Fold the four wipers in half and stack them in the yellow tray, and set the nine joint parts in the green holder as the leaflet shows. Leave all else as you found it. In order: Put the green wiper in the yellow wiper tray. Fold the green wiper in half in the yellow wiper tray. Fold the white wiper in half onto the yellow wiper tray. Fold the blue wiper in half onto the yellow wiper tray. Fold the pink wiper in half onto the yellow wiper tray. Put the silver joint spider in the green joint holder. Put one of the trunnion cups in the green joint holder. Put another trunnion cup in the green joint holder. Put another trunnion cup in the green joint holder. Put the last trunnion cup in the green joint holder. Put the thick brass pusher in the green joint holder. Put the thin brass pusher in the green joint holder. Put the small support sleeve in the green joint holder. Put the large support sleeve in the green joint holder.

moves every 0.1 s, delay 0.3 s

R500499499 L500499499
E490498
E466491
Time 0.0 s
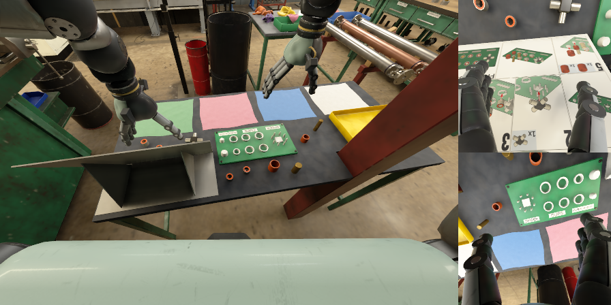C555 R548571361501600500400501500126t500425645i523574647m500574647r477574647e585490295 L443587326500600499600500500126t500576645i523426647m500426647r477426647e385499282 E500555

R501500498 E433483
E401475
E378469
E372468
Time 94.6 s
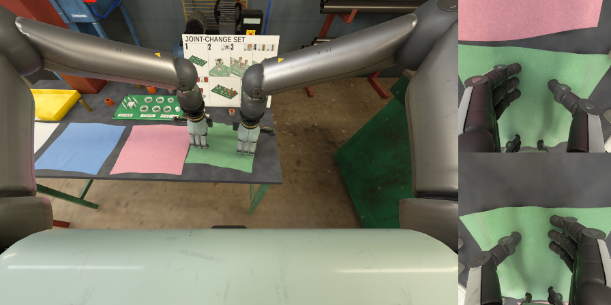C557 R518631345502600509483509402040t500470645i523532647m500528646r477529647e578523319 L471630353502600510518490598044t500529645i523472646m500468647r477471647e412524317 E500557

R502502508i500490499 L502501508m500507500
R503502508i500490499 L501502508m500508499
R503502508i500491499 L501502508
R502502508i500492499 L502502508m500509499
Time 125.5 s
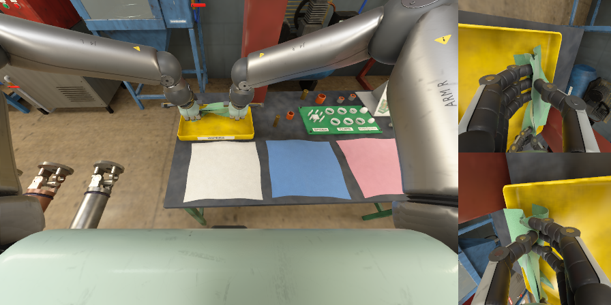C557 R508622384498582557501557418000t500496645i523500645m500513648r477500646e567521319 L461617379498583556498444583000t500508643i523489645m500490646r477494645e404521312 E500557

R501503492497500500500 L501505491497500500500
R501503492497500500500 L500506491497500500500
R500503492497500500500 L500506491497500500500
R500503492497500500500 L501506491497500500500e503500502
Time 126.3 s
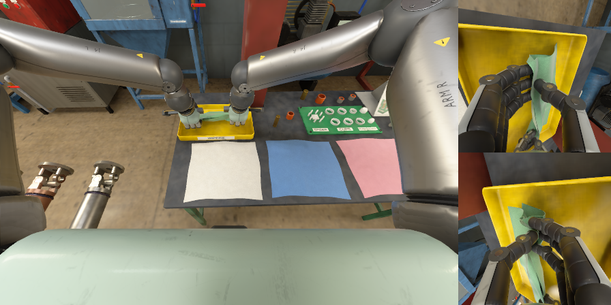C557 R509626378499587549502549413000t500496645i523500645m500513648r477500646e568523319 L462623373499587548498452587000t500508643i523489645m500490646r477494645e404522313 E500557

R500502493 L500505493498500500500
R501502494498500500500 L501504494498500500500
R501501495 L501502495
L501500497499500500500
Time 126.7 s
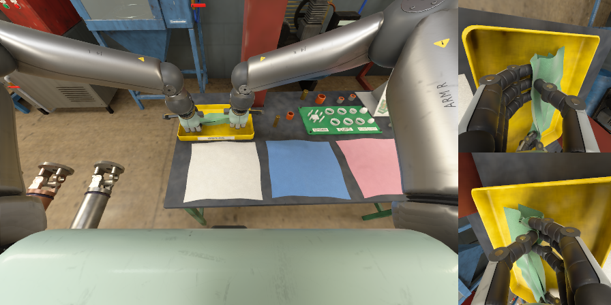C557 R509627375498589545502545411000t500496645i523500645m500513648r477500646e568523320 L462626370499589545498455589000t500508643i523489645m500490646r477494645e404523313 E500557

hold
hold
hold
hold
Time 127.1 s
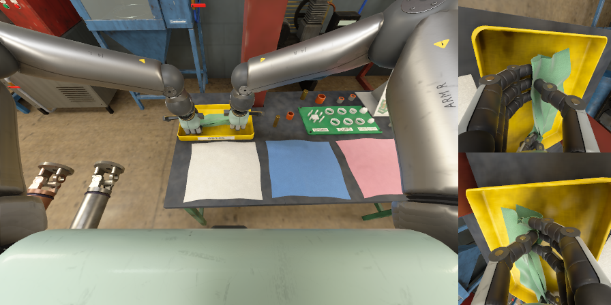C557 R509628374499590544502544410000t500496645i523500645m500513648r477500646e568523320 L462627368499590543498457590000t500508643i523489645m500490646r477494645e404524313 E500557

hold
R501499497 L500499498
R501499495 L500499497
R501498493 L500498497
R501498492500500499500 L500498496
R501498491 L500498496
R501498492 L500498496
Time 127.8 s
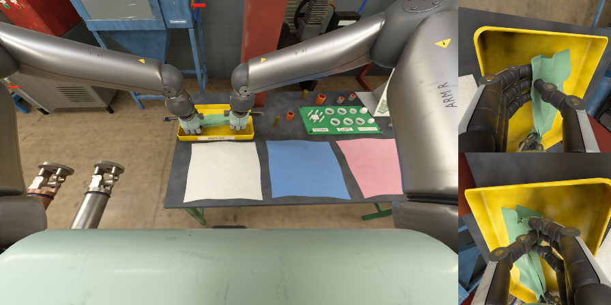C557 R509628373498590544502544410000t500496645i523500645m500513648r477500646e569523320 L462627368499590543498457590000t500508643i523489645m500490646r477494645e404524313 E500557

R502498494 L501498497
R501499495499500500500 L501499497501500500500
R501499497
hold
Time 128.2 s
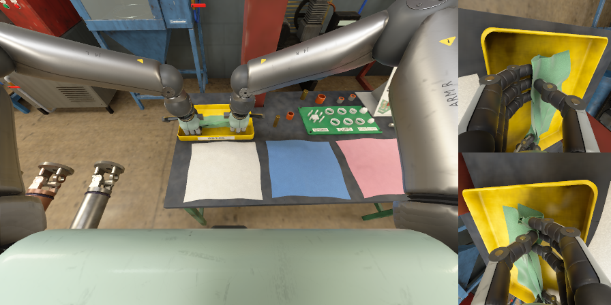C557 R509627370499590544502544410000t500496645i523500645m500513648r477500646e569522319 L461626367499590543498457590000t500508643i523489645m500490646r477494645e404523313 E500557

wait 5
Rt500506496i500501500m500493497r500500499 Lt500497499i500499500m500504499r500499500
Rt500496498i500510501m500500498r500509500 Lt500505501i500495501m500497500r500493501
Rt500484500i500517502m500507499r500515501 Lt500514502i500490501m500490500r500485502
Rt500480500i500517501m500510499r500520501 Lt500517502i500489501m500487500r500484501
Rt500482501i500515501r500517501 Li500491501
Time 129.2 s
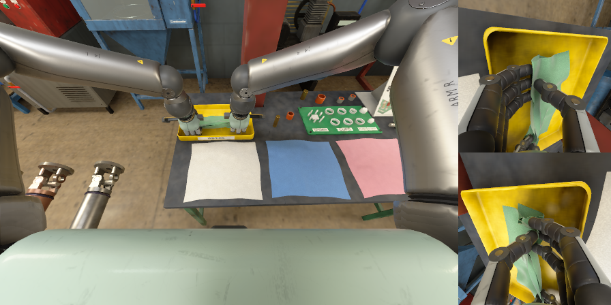C557 R509627369499590543502543410000t500496645i523500645m500513648r477500646e569522319 L462626366499590544498456590000t500508643i523489645m500490646r477494645e404523313 E500557

Rt500489500 Li500492500
Rt500495500 Li500494501m500495501r500495501
Li500495500
Rm500502500 Lr500496501
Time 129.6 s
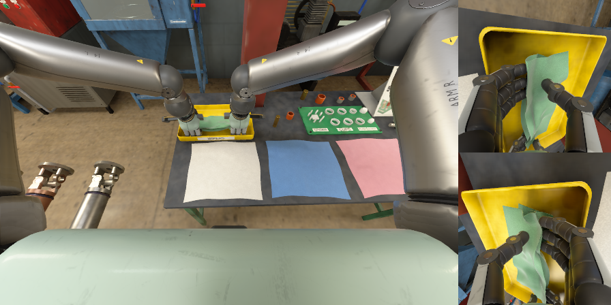C557 R509627369499590543502543410023t500480645i523517646m500520646r477518646e569522319 L461626367499590544498456590023t500521645i523480646m500480646r477481646e404523313 E500557

Ri500501500 Lm500498500
Ri500502500m500502501
hold
Lr500499500
Li500499501
R500498497t500497500i500505500m500505500r500503500 L500499497t500504500i500495501m500496500r500495500
R500496495t500495500i500508500m500507500r500505500 L500497495t500505500i500493501m500494500r500493500
R500494494501500500500i500508500m500507499e499495498 L501495494i500493500m500493500
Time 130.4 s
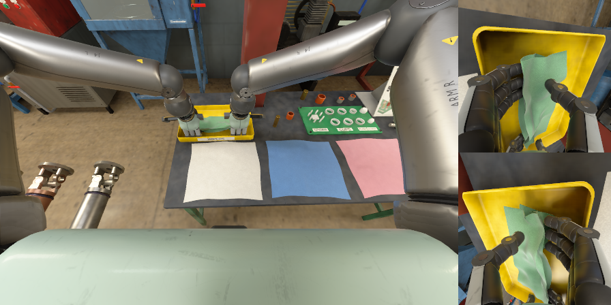C557 R509627369499590543502543410031t500475645i523523647m500524647r477523647e569522319 L461626367499590544498456590031t500525645i523476646m500476647r477476647e404523313 E500557

R500492491i500506500e498494498 L501493492500501500500i500496499m500496499r500494499
R500491490i500504500m500502500e501494498 L500491491
R501491490m500501500e502494498 L501490491500500500500i500501500
R501491490m500499500 L501491492i500502500m500502500r500498500
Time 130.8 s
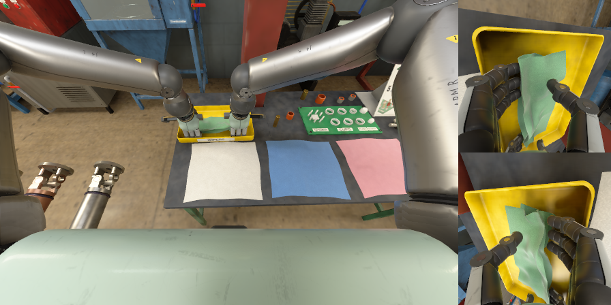C557 R509626368499590543502543410039t500472645i523528647m500529647r477527647e569520318 L462625365499590544498456590040t500528645i523471647m500471647r477472647e403522312 E500557

R501490490i500501500m500498500 L501491492i500503500m500502501r500499501
R501490490 L501490492r500501501
R500490491i500498500 L501490493r500503501
R500490491i500497500 L501490493r500503500
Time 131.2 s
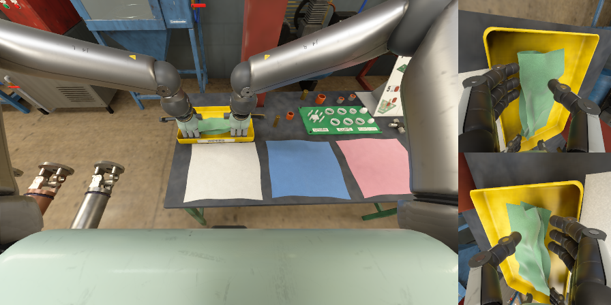C557 R509622364499590544502544410042t500470645i523530647m500530647r477528647e570517317 L462622362499590543498457590042t500530645i523470647m500470646r477469646e402520311 E500557

R501490492499500500500 L500490493499500500500
R501489492498500500500 L500489493497500500500
R501489493497500500500 L501489493497500500500r500501500
R501488493497500500500 L501488493497500500500
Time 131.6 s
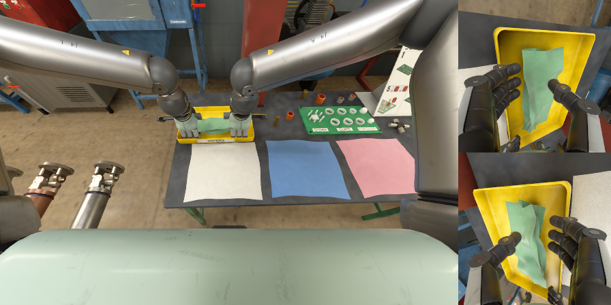C557 R509618360499590544502544410040t500470645i523530647m500528647r477528647e571514316 L462618359499590544498456590041t500530645i523472647m500472647r477471647e401518309 E500557

R501489493497500500500 L501489494496500500500
R500488493496500500500 L501488494496500500500e501491496
R500488494496500500500 L501488494497500500500
R500488494497500500500 L501487494497500500500
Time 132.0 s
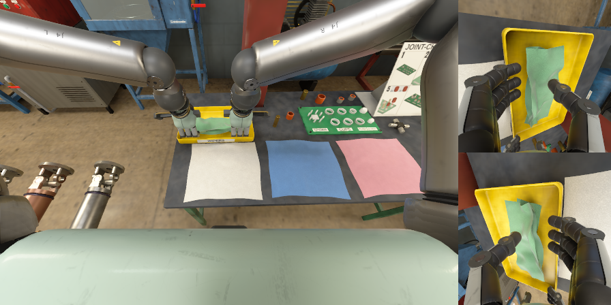C557 R509613357499592540502540408040t500470645i523528647m500528647r477528647e573511314 L462613356499592539498461592041t500530645i523472647m500472647r477472647e400514307 E500557

R501487494497500500500 L501487494496500500500
R501488495497500500500 L500488495497500500500
R500489496497500500500 L500489495497500500500
R500491496497500500500 L501491496497500500500
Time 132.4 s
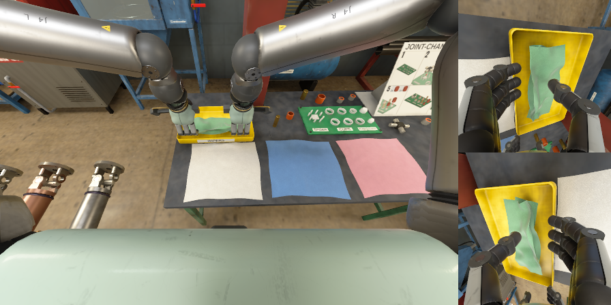C557 R509609355499594535502535406040t500470645i523528647m500528647r477528647e574509313 L462608354499594535498465594041t500530645i523472647m500472647r477472647e400511306 E500557

R501493497 L501493497
R501495498499500500500 L501495498499500500500
L500497498
hold
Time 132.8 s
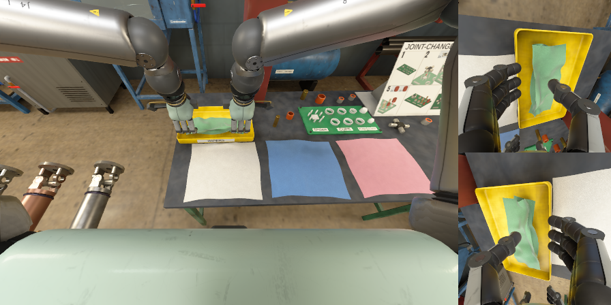C557 R509604353499595531502531405040t500470645i523528647m500528647r477528647e575506311 L462604352499595530498470595041t500530645i523472647m500472647r477472647e400509304 E500557

hold
hold
R501500503498500500500 L500500503499500500500
R501502508497500500500 L499501508497500500500
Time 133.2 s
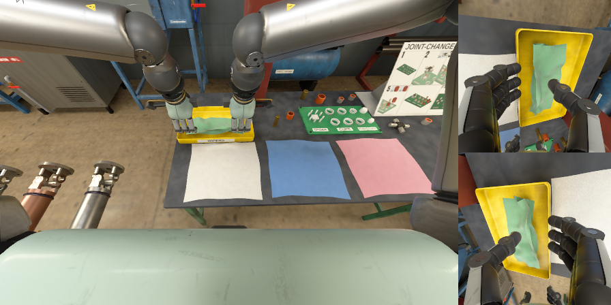C557 R509603353499595530502530405040t500470645i523528647m500528647r477528647e575506311 L462603352500596529498471596041t500530645i523472647m500472647r477472647e399509304 E500557

R501504512495501500500 L497504513494500500500
R502506515493500500500e491506505 L496506516493500500500
R502507516492500500500 L496506517493500500500
R502506515493500500500 L496506516493500500500
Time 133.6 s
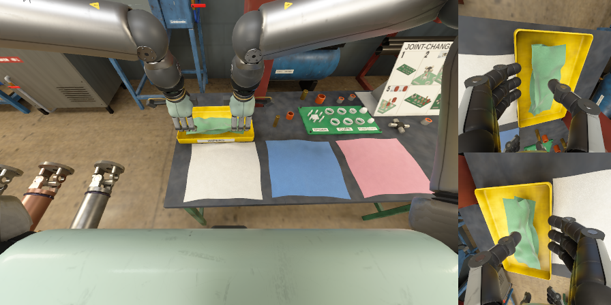C557 R510604355499596527502527404040t500470645i523528647m500528647r477528647e575507312 L461603354500597526498474596041t500530645i523472647m500472647r477472647e400509305 E500557

R501507514493500500500 L497507515493500500500
R501508514493500500500 L497508514493500500500
R501509514493500500500 L498509514493500500500
R501509513493500500500 L498510513493500500500
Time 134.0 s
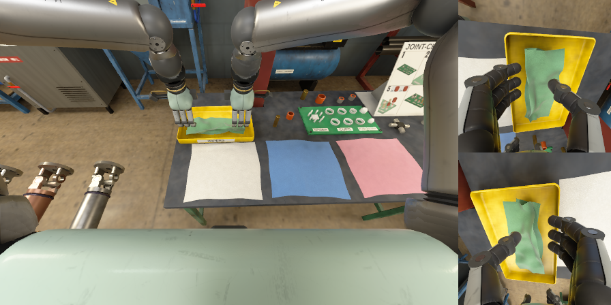C557 R510608363500599514502514401040t500470645i523528647m500528647r477528647e570511315 L459607362500599514498486599041t500530645i523472647m500472647r477472647e405513309 E500557

R501510512493500499500 L498510512493500500500
R501510511493500499500 L499510512493500500500
R501510510493500500500 L499510511493500500500
R501511510493500500500 L499511510493500500500
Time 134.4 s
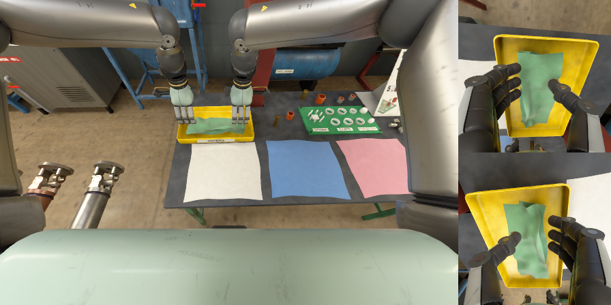C557 R511612368500600504502504400040t500470645i523528647m500528647r477528647e565515317 L458611368500600504498496600041t500530645i523472647m500472647r477472647e410516312 E500557

R501512510494500500500 L501511509494500500500
R500513509495500500500 L500512508495500500500
R500514508495500500500 L500514507495500500500
R500515507495500500500 L500515507495500500500
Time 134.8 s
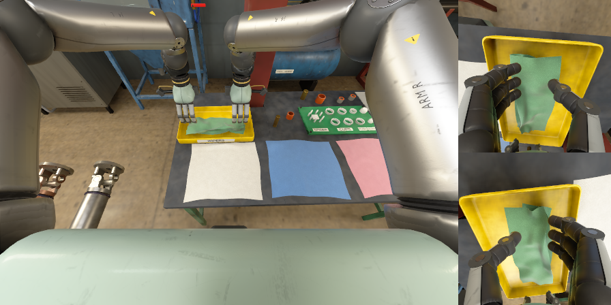C557 R511617373500600493502493400040t500470645i523528647m500528647r477528647e555520319 L458616373500600493498507600041t500530645i523472647m500472647r477472647e419520317 E500557

R500514506495500500500 L501515506496500500500
R501513505496500500500 L501513505496500500500
R501510503497500500500 L500510503497500500500
R501507501 L500507501498500500500
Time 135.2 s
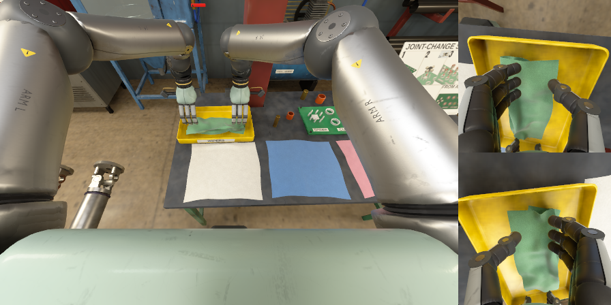C557 R511623377500599484502484401040t500470645i523528647m500528647r477528647e544529321 L458622377500599484498516599041t500530645i523472647m500472647r477472647e428526321 E500557

L500503500
R501500497500500500500
hold
R501500498
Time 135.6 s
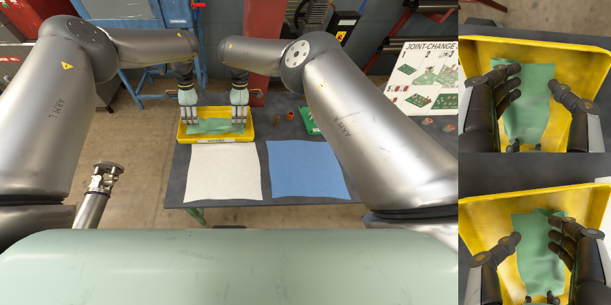C557 R511627379500598480502480402040t500470645i523528647m500528647r477528647e536536320 L458626378501598480498520598041t500530645i523472647m500472647r477472647e436532323 E500557

hold
hold
hold
R501499497 L500499497
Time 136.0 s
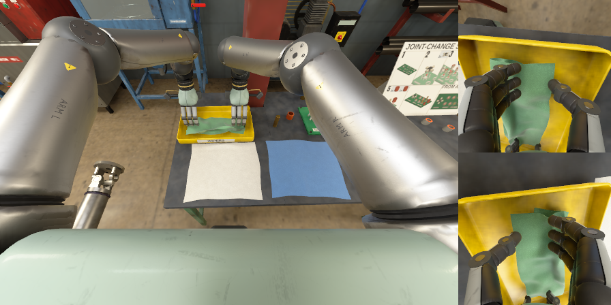C557 R511628379501598480502480402040t500470645i523528647m500528647r477528647e536537320 L458626379501598480498520598041t500530645i523472647m500472647r477472647e436532323 E500557

R502498496
L501499497
hold
hold
hold
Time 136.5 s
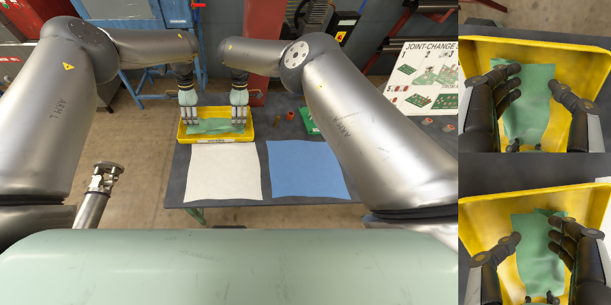C557 R511627378501598480502480402040t500470645i523528647m500528647r477528647e536536320 L458626378501598480498520598041t500530645i523472647m500472647r477472647e436532323 E500557

R500501497 L500500497
R500503497 L499502497
R501504498 L499503497
R501503498 L500504496
R500503498 L500503496
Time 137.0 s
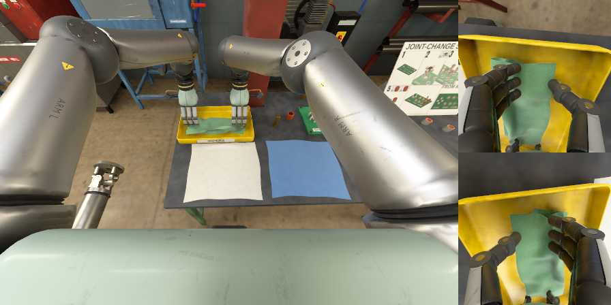C557 R511628378501598480502480402040t500470645i523528647m500528647r477528647e536536320 L458626378501598480498520598041t500530645i523472647m500472647r477472647e436532323 E500557

R500503497 L500504496
R501503497499500500500
R501503497
Rt500498501 Lt500501500
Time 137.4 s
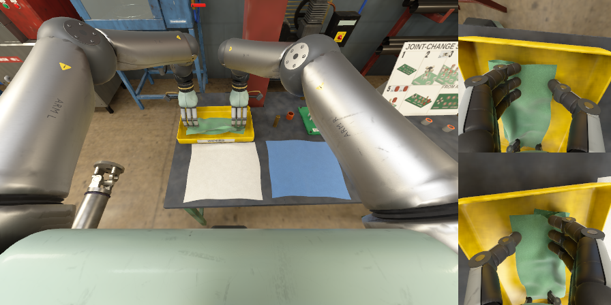C557 R510629379501598480502480402040t500471645i523528647m500528647r477528647e536538321 L458628378501598481498519598040t500529645i523472647m500472647r477472647e434533323 E500557

R501503497
hold
Rt500497501
R501502496t500496501 L500502497t500502501
L500501496
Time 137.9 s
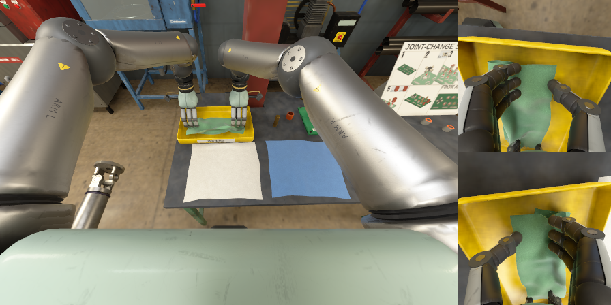C557 R510629379501598480502480402038t500472644i523528647m500528647r477528647e535538321 L458628378501598481498519598040t500529644i523472647m500472647r477472647e434533323 E500557

R501502495 L500501495
R501501493t500496502 L500501493
R501502491 L500501492
R501502491t500497501 L500501492
R502503490 L501501492
R502503490 L501501492
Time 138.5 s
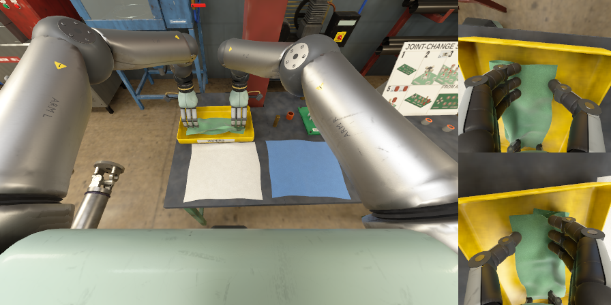C557 R510629378501598480502480402041t500470645i523528647m500528647r477528647e537537321 L458628377501598481498519598041t500530645i523472647m500472647r477472647e432532323 E500557

R502503490 L500501492
R501503490t500499500 L500501492
R501503490t500500501 L501501492
R501502491t500501500 L501501492
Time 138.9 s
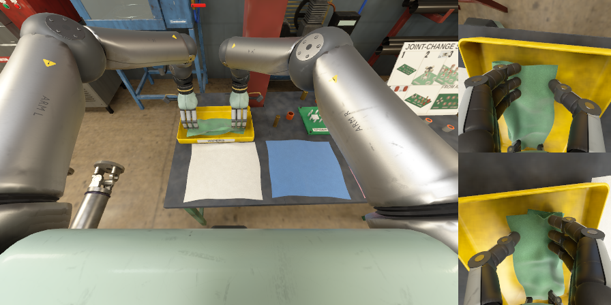C557 R510629375501598481502481402042t500468645i523528647m500528647r477528647e541534321 L458628374501598481498519598041t500530645i523472647m500472647r477472647e429531322 E500557

R502502492 L500501493
R502503493t500501500 L500501494t500499500
hold
R501502496
